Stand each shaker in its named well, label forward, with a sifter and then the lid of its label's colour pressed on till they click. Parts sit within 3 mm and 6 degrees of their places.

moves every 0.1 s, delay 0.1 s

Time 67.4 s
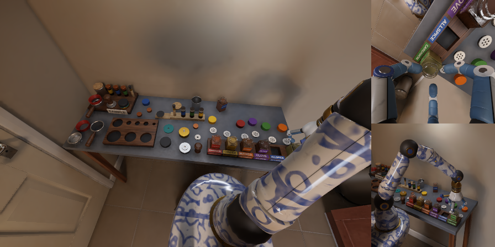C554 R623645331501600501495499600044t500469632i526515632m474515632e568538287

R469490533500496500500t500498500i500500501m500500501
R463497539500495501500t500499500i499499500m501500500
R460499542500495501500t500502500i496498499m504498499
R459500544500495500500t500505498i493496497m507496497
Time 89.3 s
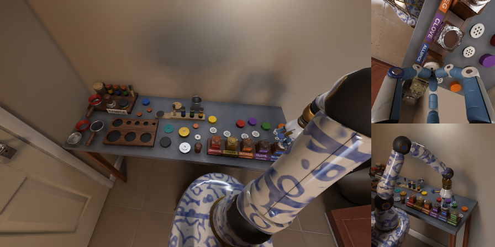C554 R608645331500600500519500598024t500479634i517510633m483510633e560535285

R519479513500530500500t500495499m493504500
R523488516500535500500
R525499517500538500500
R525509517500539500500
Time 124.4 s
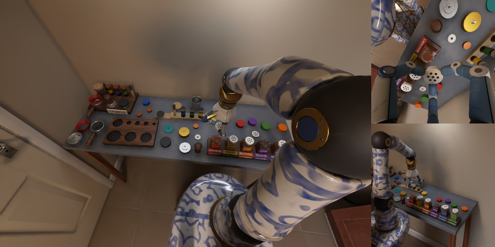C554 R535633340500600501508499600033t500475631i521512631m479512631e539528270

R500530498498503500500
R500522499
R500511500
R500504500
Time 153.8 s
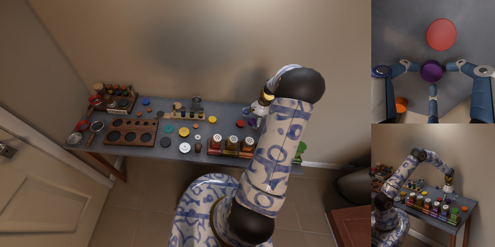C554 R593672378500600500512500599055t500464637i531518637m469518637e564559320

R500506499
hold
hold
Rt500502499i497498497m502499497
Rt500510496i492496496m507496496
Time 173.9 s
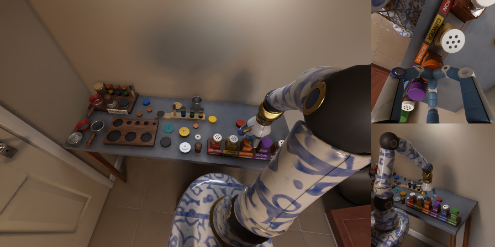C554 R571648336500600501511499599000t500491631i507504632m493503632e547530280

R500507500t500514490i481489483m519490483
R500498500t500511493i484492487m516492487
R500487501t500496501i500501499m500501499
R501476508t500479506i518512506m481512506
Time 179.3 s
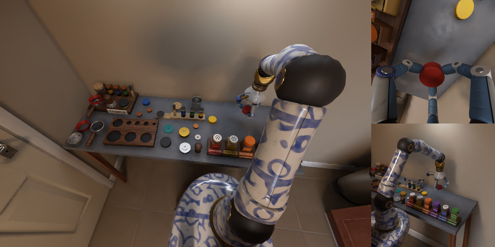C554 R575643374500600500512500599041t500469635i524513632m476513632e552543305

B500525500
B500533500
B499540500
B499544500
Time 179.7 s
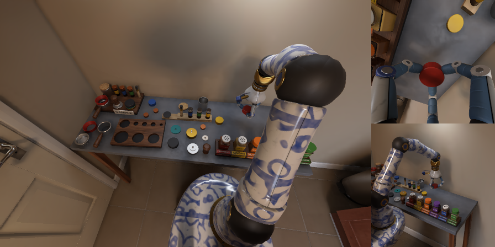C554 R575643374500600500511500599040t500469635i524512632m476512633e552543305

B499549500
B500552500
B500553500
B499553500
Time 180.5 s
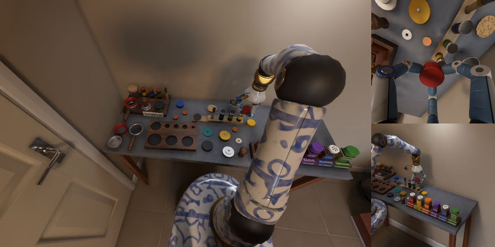C554 R576643374500600500511500599040t500469635i524512632m476512633e553542305

B500533500
B499526500
B499518500
B500509500
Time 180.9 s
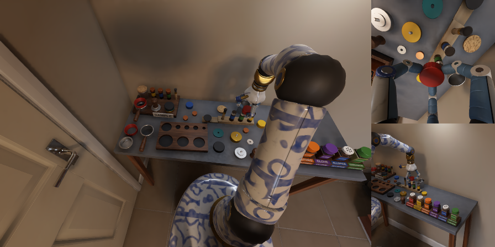C554 R576643374500600500511500599040t500469635i524512632m476512633e552542305

hold
hold
hold
hold
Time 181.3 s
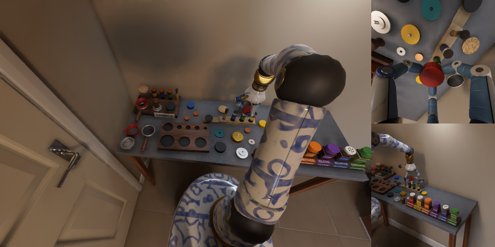C554 R576643374500600500512500599040t500469635i524512632m476512633e552543305

hold
R501499499
R504495494
R509491486
R518486474
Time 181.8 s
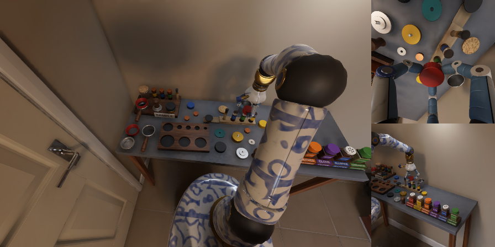C554 R577642372500600500511500599040t500469635i524512632m476512633e553541303

R526483462
R533488453
R537495448
R538499447499500499500
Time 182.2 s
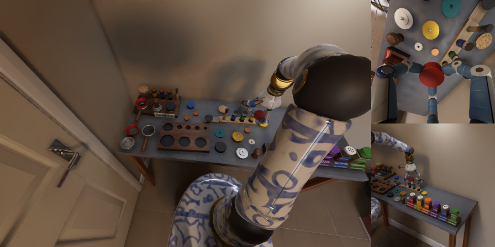C554 R589636355500600501511499599040t500469635i524512632m476512633e554535290

R536500449
R530500457
R524502467
R514508480
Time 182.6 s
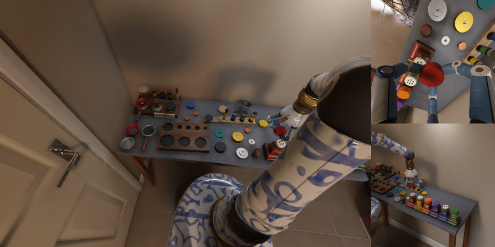C554 R603636335500600501511499599040t500469635i524512632m476512633e555532282

R507513491
R502513497
R501511500
R500506501
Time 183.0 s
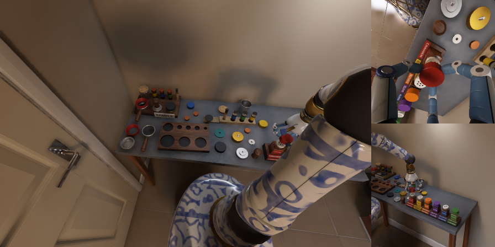C554 R605641331501600500511500599040t500469635i524512632m476512633e557533283

hold
hold
R500500500
hold
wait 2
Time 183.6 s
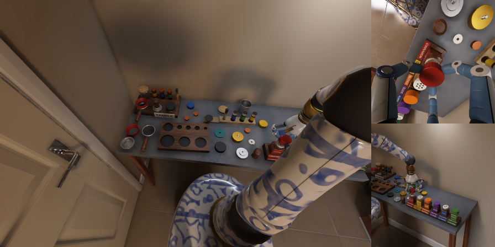C554 R605642332501600500511500599040t500469635i524512632m476512633e558533284

R500506500499501500500
R501511500498501500500
R501511501498500500500
R501509500
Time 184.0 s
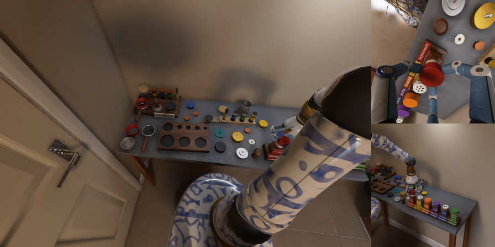C554 R606646332501600497512502599040t500469635i524512632m476512633e559535286

R500509500
R500509500
R500509500
R500508500
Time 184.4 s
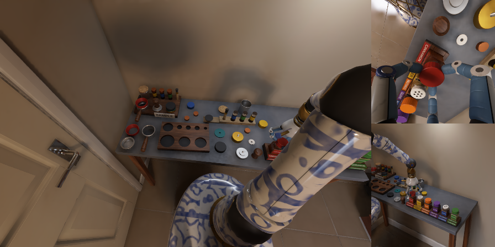C554 R606650332501600497512503599040t500469635i524512632m476512633e560536288

R500506500
R500504500t500505496i497498499m503497498
Rt500501500i499499500m501499500
R500500500t500499500i501500500m499500500
Rt500498501i501501500m499501500
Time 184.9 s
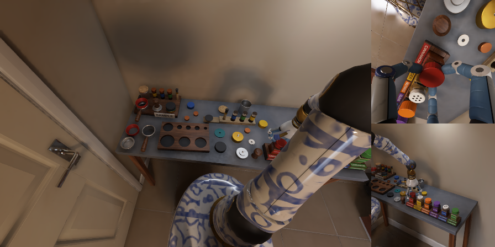C554 R606651332501600497512502599043t500468635i525513633m475513633e561536289

Rt500498500i502501500m498501500
Rt500498500i502501500m498501500
Rt500496502i505503503m494504503
Rt500497502
Rt500499502i503503503
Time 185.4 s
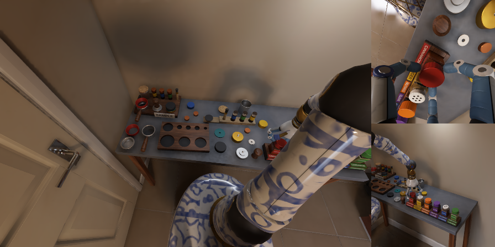C554 R606652332501600497512502599054t500464637i530516635m470516636e561536289

R499496499501500500500t500501500m499502501
R498488498502500501500
R498485498502500501500
R499488500
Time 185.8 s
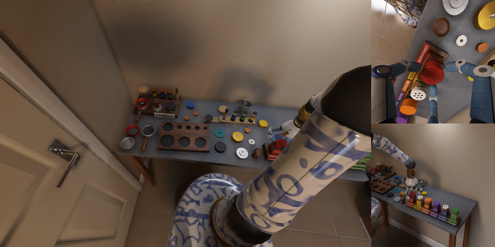C554 R605647331500600500512500599054t500465636i531517636m469518636e559534286

R500493500t500506496i496498496m505497496
hold
R500498500i496498497
Rt500501499i496498499m503498499
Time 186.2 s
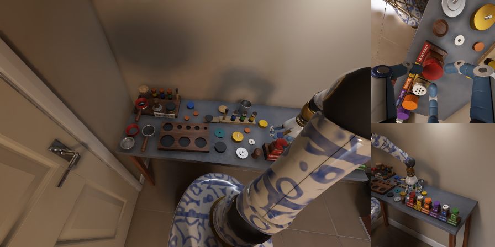C554 R605646331500600500512500599044t500471633i527515633m474515632e559534285

Ri496498500m504498500
Rt500501500i496498500m504498500
Ri496498500m504498500
Rt500504500i496498500m504498500
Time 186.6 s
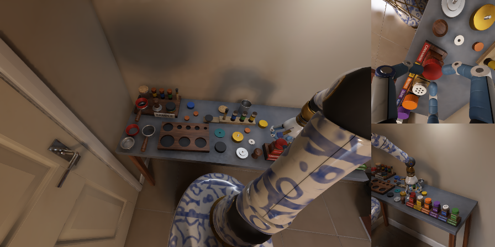C554 R605646331500600500512500599037t500471632i522513632m478513632e559534285

Rt500505500i496498500m504498500
Rt500505500i496498500m504498500
Rt500504500i496498500m504497500
Rt500504500i496497500m504497500
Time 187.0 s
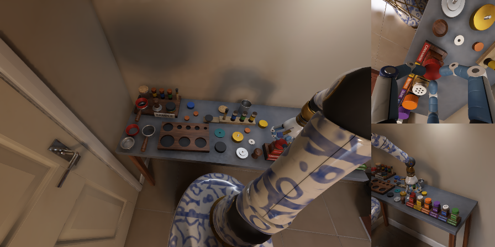C554 R605646331500600500512500599026t500477632i518510633m483510632e559534285

R500501500t500504500i496497500m504497500
Rt500504500i496497500m504498500
R500502500t500504500i496498500m504498500
R500503500t500504500i496498500m504498500
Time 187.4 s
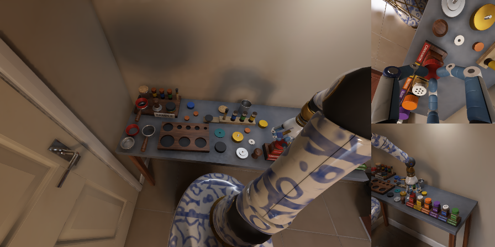C554 R605646331500600500512500599016t500482633i513507633m487507633e559534285

R501505500t500504500i496498500m504498500
R501506500t500505500i496498500m504498500
R500508500t500505500i495498500m504498500
R500510501t500504500i496498500m504498500
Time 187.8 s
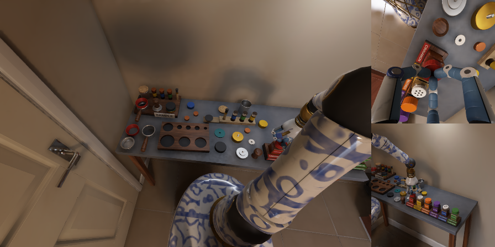C554 R605648332500600500512500599004t500488632i508505632m492505632e560535286

R500513501t500503501i496498501m503498501
R500515501t500503501m503498501
R500515500
hold
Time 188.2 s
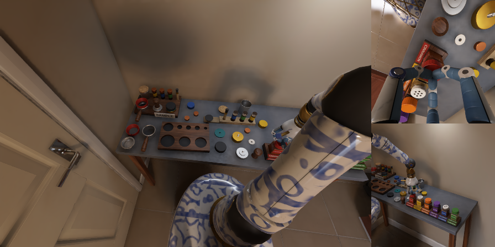C554 R606648332500600500512499599001t500490631i507503631m493503631e560535287

hold
R500510500
R500504500t500496502i505504502m495504502
R499494501t500489502i511508502m489508502
R499483504500502500500t500481501i519512501m482512501
R499472513500506500500t500480500i518511500m482511500
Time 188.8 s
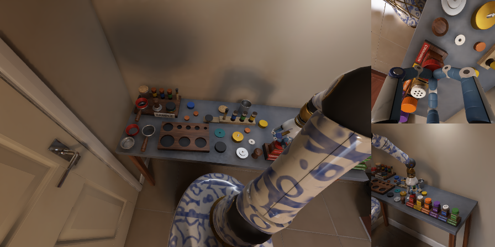C554 R605646332500600500512500599016t500483633i513508633m487508633e558534285

R500472524500511500500t500485503i515509504m485508504
R502488538500516500500t500491505i509505505
R502509548500520500500t500496504
R502529555500523500500
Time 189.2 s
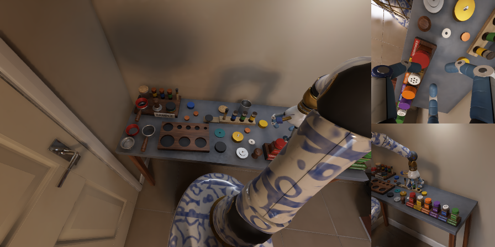C554 R606640347500600499535500594056t500464637i531518637m469518637e560537293

R502542556501524500500
R502546551501522500500
R502543542501518500500
R501532528501512500500
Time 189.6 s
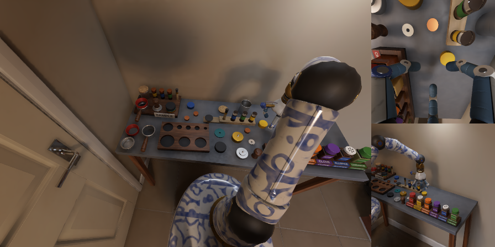C554 R606658369500600499563501578056t500464638i532518638m469518637e565552313

R500521517502507500500
R500510508502503499500
R500503503501501499500
hold
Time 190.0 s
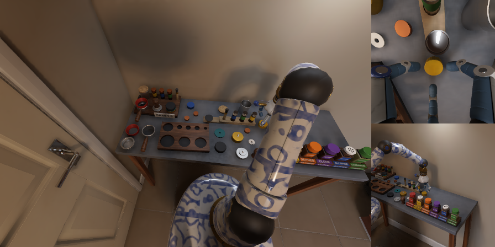C554 R607663373500600500568500573056t500464638i532518638m469518637e565557318

hold
hold
R501505500
R501510501
R501516501
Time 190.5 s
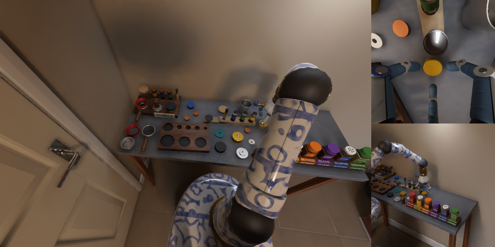C554 R607665374500600500568500573056t500464638i532518638m469518637e566558318

R501520501
R500518501
R500512500
R500505500
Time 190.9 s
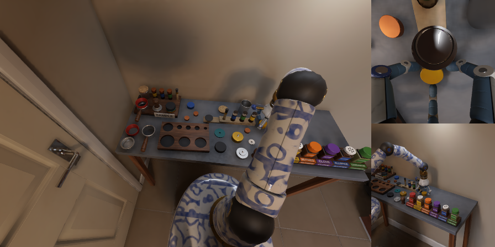C554 R607672374500600500568500573056t500464638i532518638m469518637e567562321

hold
R500500500
Rt500502498i497498497m503498497
Rt500509495i492496495m508496496
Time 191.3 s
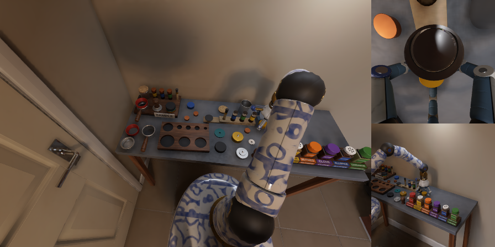C554 R607673374500600500568500573055t500465637i531518637m470518636e567562321

Rt500512496i490494496m511494497
Ri491495497m509495498
Rt500494503i499499499m501499499
Rt500496501i497498497m504496496
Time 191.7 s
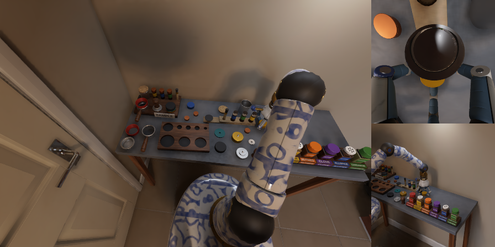C554 R607673374500600500568500573042t500470636i524514634m475515634e567562321

Rt500501499i494497496m507495495
Rt500506497i493497497m507495496
Ri495497498m505497498
hold
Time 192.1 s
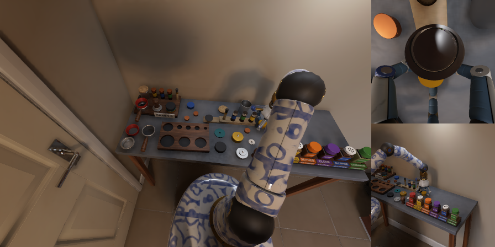C554 R607673374500600500568500573040t500468635i523513632m477513632e567562321

Rm505496498
hold
hold
R500493500
R500483498t500506498i496496499
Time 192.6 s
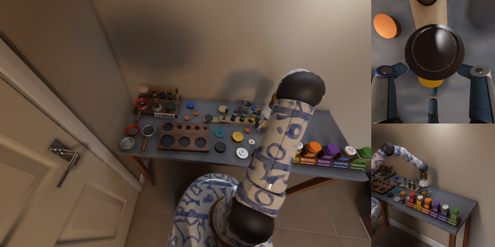C554 R607672374500600500568500573040t500468635i523513632m477513632e567561321

R502469492500497500500
R506458484500494500500
R511451471500489500500m504495498
R515448458500483500500
